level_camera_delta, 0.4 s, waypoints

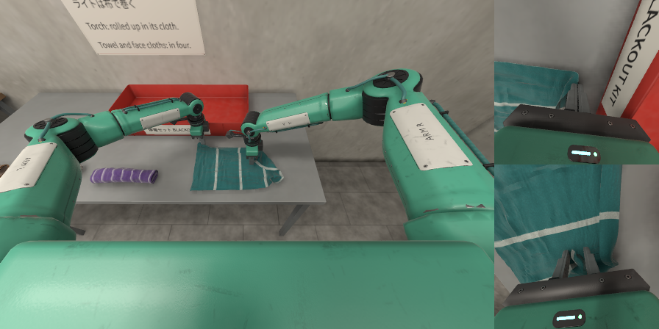R 20 611 454, 0 100 -1, 0 1 100, 28. L -215 597 552, -1 100 0, -1 0 100, 1. Base. Head 0 55. Camera 626, 0 82 57, 100 0 0

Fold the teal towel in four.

R500500500500500500494 L500500500500500500499 B500500500
